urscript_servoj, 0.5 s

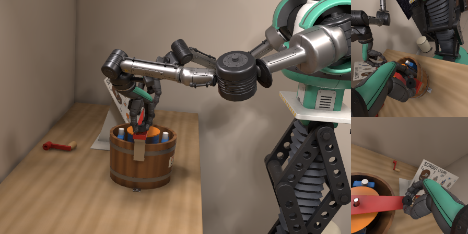R joints 39 25 -49 103 9 -100 74, 504 -121 214, 0 1 -100, 87 -50 0, 24, tips 15 28 124, 24 66 125, 6 67 126, -10 43 56, -22 42 51. L joints 66 25 -64 55 100 -94 -97, 506 123 211, 0 -1 -100, 55 83 -1, 24, tips 15 -28 124, 24 -66 125, 6 -67 125, -10 -43 56, -22 -42 51. Torso joints 444. Base. Camera 397 1422 645, 1 -96 -29, -100 -3 8
servoj([0.6755, 0.4440, -0.8584, 1.7953, 0.1638, -1.7421, 1.2906]) # right
rq_move(192) # right
set_thumb([0.015, 0.028, 0.124]) # right
set_index([0.024, 0.066, 0.125]) # right
set_middle([0.006, 0.067, 0.126]) # right
set_ring([-0.010, 0.043, 0.056]) # right
set_little([-0.022, 0.042, 0.051]) # right
servoj([1.1434, 0.4291, -1.1160, 0.9537, 1.7503, -1.6382, -1.7000]) # left
rq_move(192) # left
set_thumb([0.015, -0.028, 0.124]) # left
set_index([0.024, -0.066, 0.125]) # left
set_middle([0.006, -0.067, 0.125]) # left
set_ring([-0.010, -0.043, 0.056]) # left
set_little([-0.022, -0.042, 0.051]) # left
set_torso([0.444])
set_base([0.000, 0.000, 0.0000])

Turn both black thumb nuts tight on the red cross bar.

servoj([0.6608, 0.6834, -0.8245, 1.8690, 0.5744, -1.2685, 0.6309]) # right
rq_move(174) # right
set_thumb([0.015, 0.023, 0.124]) # right
set_index([0.024, 0.069, 0.125]) # right
set_middle([0.006, 0.070, 0.126]) # right
set_little([-0.022, 0.042, 0.050]) # right
servoj([0.9886, 0.7153, -1.0668, 1.4333, 1.6243, -1.1612, -0.9002]) # left
rq_move(174) # left
set_thumb([0.015, -0.024, 0.124]) # left
set_index([0.024, -0.071, 0.125]) # left
set_middle([0.006, -0.069, 0.125]) # left
set_little([-0.021, -0.041, 0.052]) # left
set_base([0.000, 0.000, 0.0001])
